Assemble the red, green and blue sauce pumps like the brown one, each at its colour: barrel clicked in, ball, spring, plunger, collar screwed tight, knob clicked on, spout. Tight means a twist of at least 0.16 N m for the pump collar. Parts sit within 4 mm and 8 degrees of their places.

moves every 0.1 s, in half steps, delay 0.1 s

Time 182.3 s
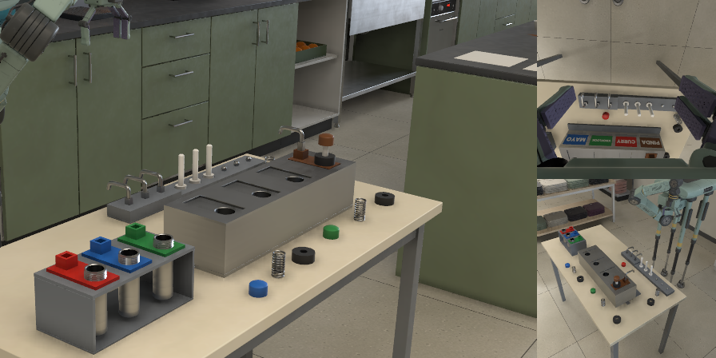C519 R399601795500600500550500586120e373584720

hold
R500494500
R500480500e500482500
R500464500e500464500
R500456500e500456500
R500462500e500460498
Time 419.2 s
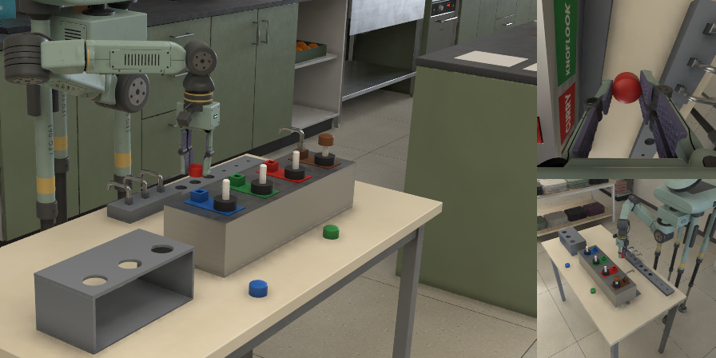C519 R464654730500600500405500532033e373598714

R586438491500472500500
R596448489500472500500
R598460488500476500500
R598466490500476498500
R600468490498476498500
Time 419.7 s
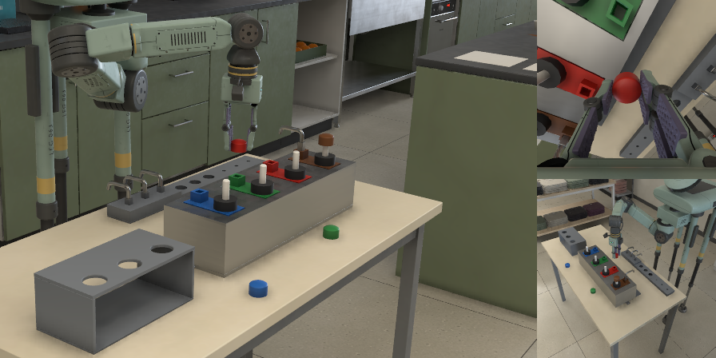C519 R488639728499600501400499507034e398591710

R601470488498476498500
R603476488500476498500
R598486488500476498500
R566506492498478498500
R538522496498482498500
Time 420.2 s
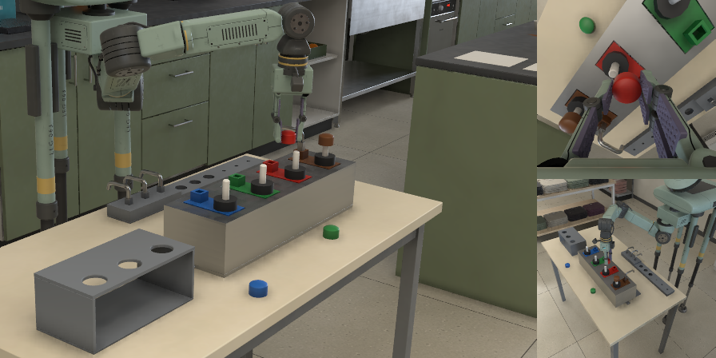C519 R514633725499600501401499485034e425590711

R514518497498490498500
hold
hold
hold
R500508496
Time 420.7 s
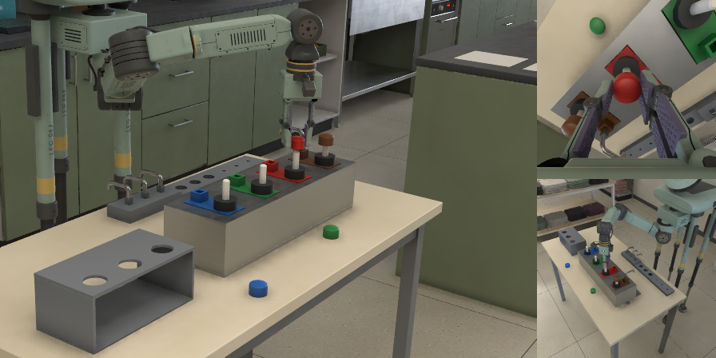C519 R517636725500600499402500478033e429592711

R500516496e500516492
R500520498e500518492
R500522498e498512494
R500524498
R500524500
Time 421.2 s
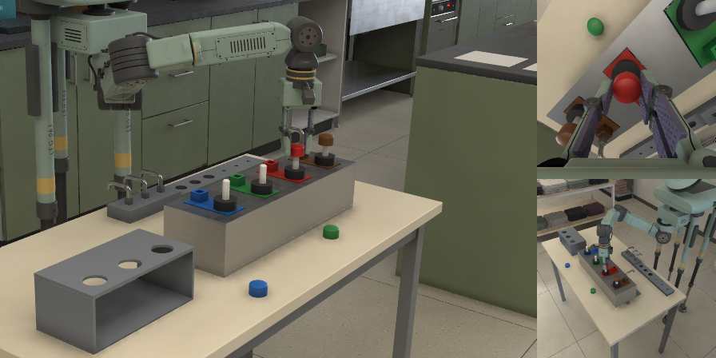C519 R517641724500600500402500478033e429595710

R500528500
R500534500
R500534498
R498532498
R498520498
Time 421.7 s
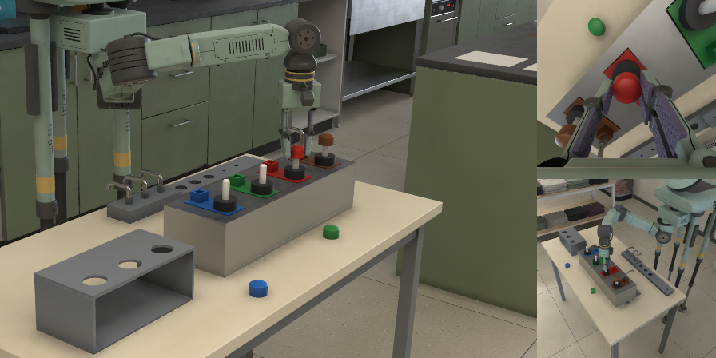C519 R517641724502600499402501478034e429595709

R500508498
R500506498
R498504500
hold
hold
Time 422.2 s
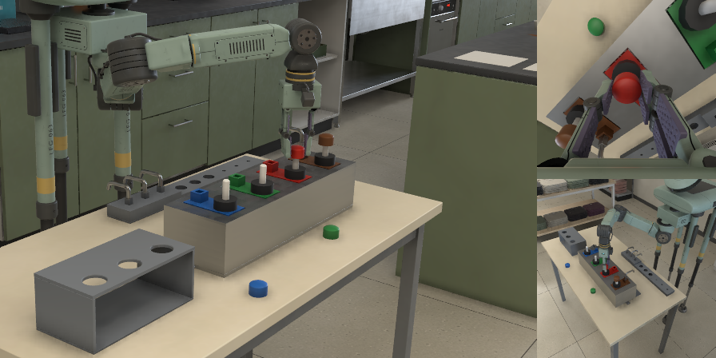C519 R517641724501600500402501478033e429595709

R498502500
R498500500500500502516
hold
R500500500
hold
hold
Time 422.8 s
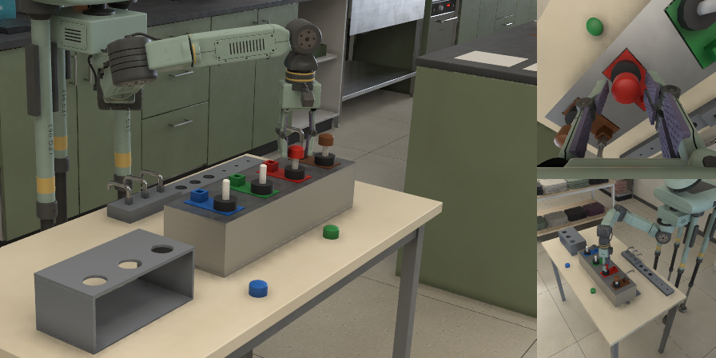C519 R517641724500600500402500478050e429595709

hold
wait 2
R502480498500494500500
R508458496500486500504
R525446485500476500500
R542450472500470500500
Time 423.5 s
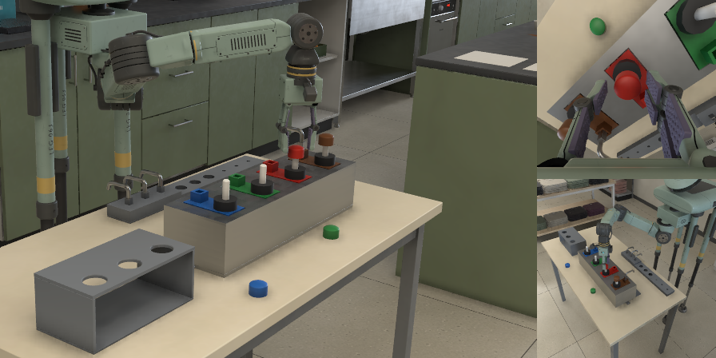C519 R518637724500600500404500474051e430593710

R556468463500468500500
R560492459500468500500
R552520463500466500500
R540544472498466500500
R533566478498468498500
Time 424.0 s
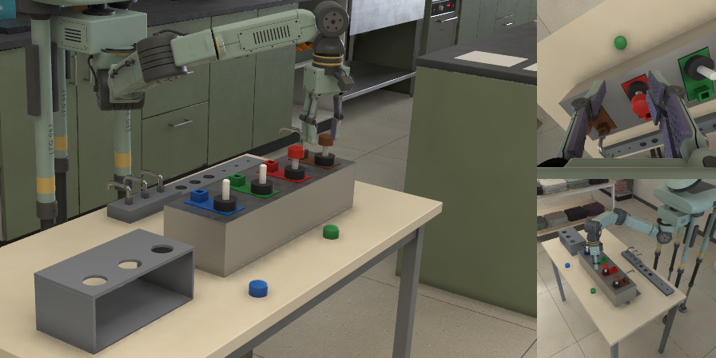C519 R531631714500600501416500446054e445594715

R525582483500468498500
R519594487500470500500
R514598491498474500500
R508598496498478498500
R504594496500480498500
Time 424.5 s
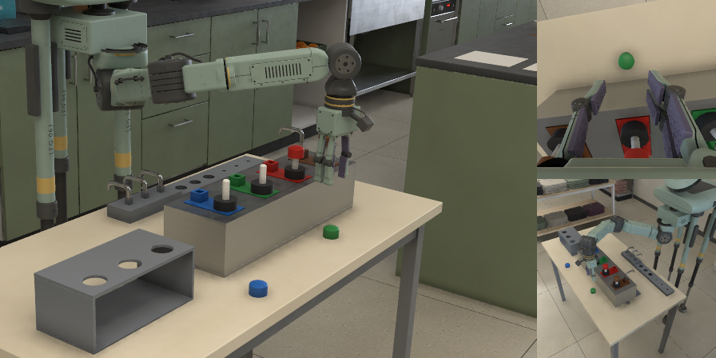C519 R538653710499600500434499424054e449606713

R502574498500484500500
R500552500500490500500
R500526502
hold
hold
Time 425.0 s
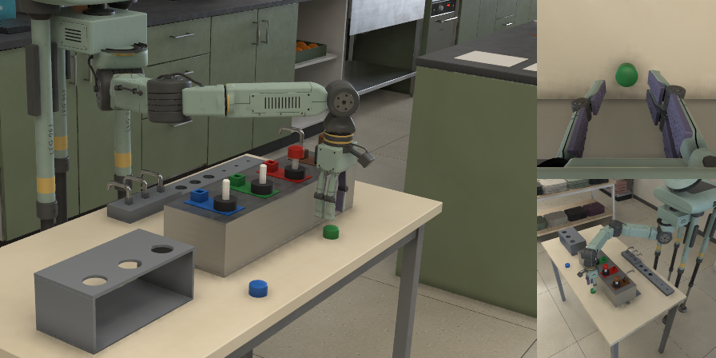C519 R538671710500600500444500417054e448615711

hold
R500512500
R500528500
R500540500
R502540500
R500538500
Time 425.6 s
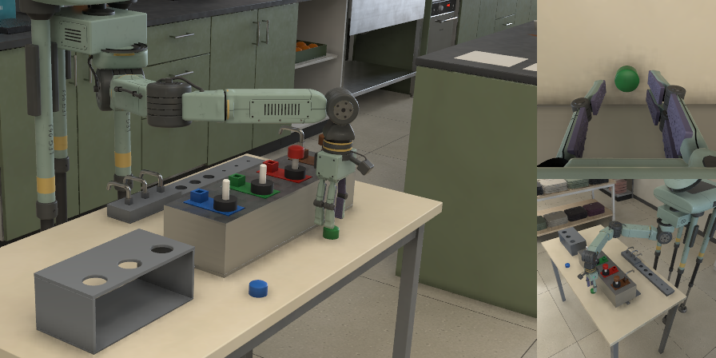C519 R538676710500600500444500417054e448617710

R500528500
R500516500
R500506500500498500500
hold
R500500500500500500460
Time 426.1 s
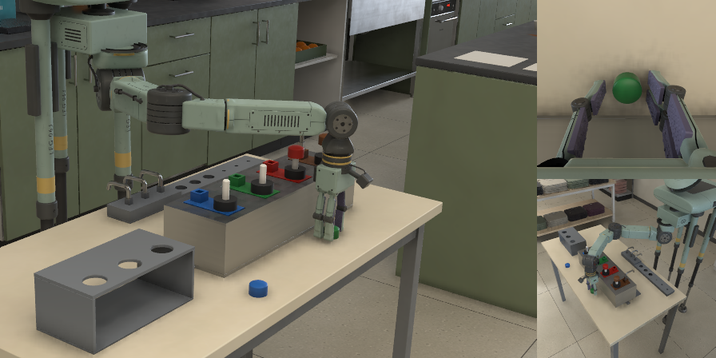C519 R539682710500600500445500417054e448620710

R500498500500500500460
R500498500500500500460
R500500500500500500460
R500500500500500500460
hold
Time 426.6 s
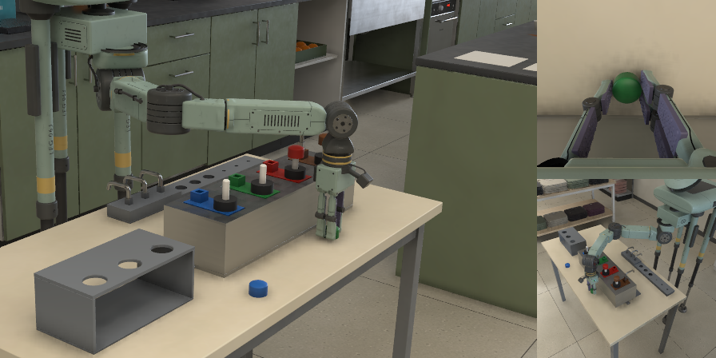C519 R539682710500600500445500417034e448620710

hold
hold
hold
hold
hold
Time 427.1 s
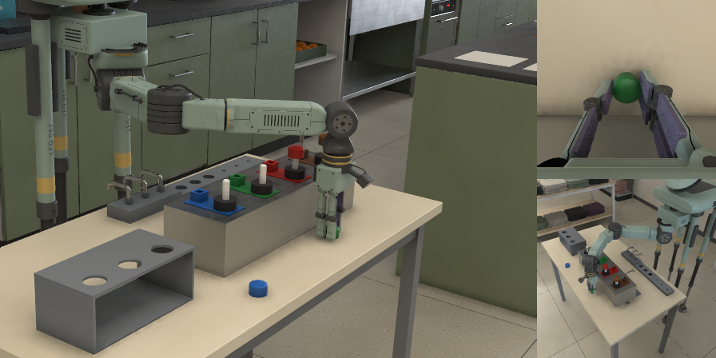C519 R539682710500600500445500417034e448620710

hold
R500478500
R498452500
R494424498
R492408496
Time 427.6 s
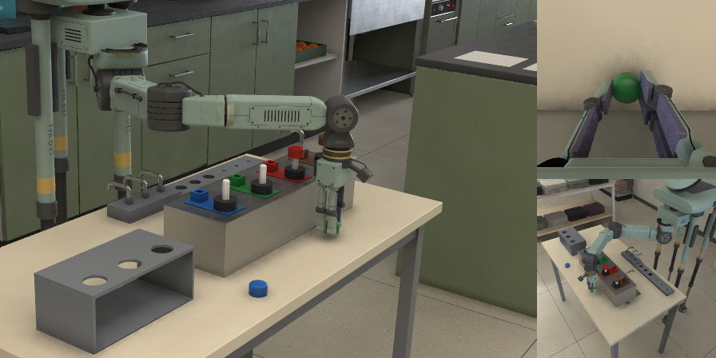C519 R538677710500600500445500417033e448618710

R484400495
R476400493
R465404488e474460499
R455410485
R441422481
